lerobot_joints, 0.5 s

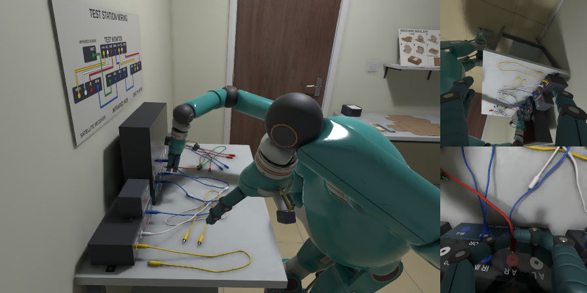R joints 121 57 -84 93 87 -87 -31, 591 -147 111, 21 -13 -97, -5 99 -15, 4, tips 0 -12 130, 12 7 130, -12 10 132. L joints 144 123 -84 109 -48 102 44, 351 386 298, 12 -41 -90, 96 26 1, 126, tips 0 75 145, 12 -74 147, -12 -74 147. Torso joints 382. Base. Camera 418 820 613, -1 -92 -38, -100 0 4
{"right_j1.pos": 120.9, "right_j2.pos": 56.5, "right_j3.pos": -83.5, "right_j4.pos": 92.7, "right_j5.pos": 87.4, "right_j6.pos": -87.0, "right_j7.pos": -31.1, "right_grip.pos": 3, "right_thumb_x.pos": 0.0, "right_thumb_y.pos": -12.4, "right_thumb_z.pos": 130.2, "right_index_x.pos": 11.5, "right_index_y.pos": 7.2, "right_index_z.pos": 130.3, "right_middle_x.pos": -11.5, "right_middle_y.pos": 9.7, "right_middle_z.pos": 131.8, "left_j1.pos": 144.1, "left_j2.pos": 122.7, "left_j3.pos": -84.4, "left_j4.pos": 109.4, "left_j5.pos": -48.3, "left_j6.pos": 102.3, "left_j7.pos": 44.0, "left_grip.pos": 100, "left_thumb_x.pos": 0.0, "left_thumb_y.pos": 75.1, "left_thumb_z.pos": 145.4, "left_index_x.pos": 11.5, "left_index_y.pos": -74.0, "left_index_z.pos": 146.6, "left_middle_x.pos": -11.5, "left_middle_y.pos": -74.0, "left_middle_z.pos": 146.5, "t1.pos": 382.0, "forward.pos": 0.0, "left.pos": 0.0, "turn_left.pos": 0.0}

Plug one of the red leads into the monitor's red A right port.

{"right_j1.pos": 120.8, "right_j2.pos": 56.7, "right_j3.pos": -83.4, "right_j4.pos": 92.7, "right_j5.pos": 87.1, "right_j6.pos": -86.7, "right_j7.pos": -31.2, "right_grip.pos": 0, "right_thumb_x.pos": 0.0, "right_thumb_y.pos": -2.4, "right_thumb_z.pos": 123.2, "right_index_x.pos": 11.5, "right_index_y.pos": 0.2, "right_index_z.pos": 126.3, "right_middle_x.pos": -11.5, "right_middle_y.pos": -0.3, "right_middle_z.pos": 125.8, "left_j1.pos": 144.1, "left_j2.pos": 122.7, "left_j3.pos": -84.5, "left_j4.pos": 109.4, "left_j5.pos": -48.3, "left_j6.pos": 102.3, "left_j7.pos": 43.9, "left_grip.pos": 100, "left_thumb_x.pos": 0.0, "left_thumb_y.pos": 75.1, "left_thumb_z.pos": 145.4, "left_index_x.pos": 11.5, "left_index_y.pos": -74.0, "left_index_z.pos": 146.6, "left_middle_x.pos": -11.5, "left_middle_y.pos": -74.0, "left_middle_z.pos": 146.5, "t1.pos": 382.0, "forward.pos": 0.0, "left.pos": 0.0, "turn_left.pos": 0.0}
